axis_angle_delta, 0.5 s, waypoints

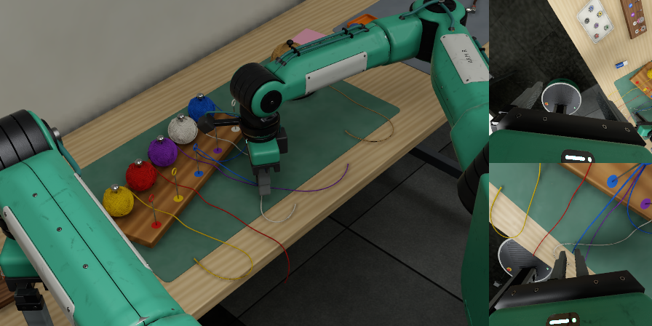R 423 -466 856, 0 0 -100, 17 -99 0, 17. L 649 -17 1111, 0 0 -100, 0 -100 0, 110. Camera 395 514 1763, 4 -75 -66, -100 -1 -5

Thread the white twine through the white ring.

right position: -4.1 3.1 0.1; rotation: 0.01 0.01 1.00 36.5
left position: 0.0 0.0 0.0; rotation: -0.57 -0.81 -0.14 0.1
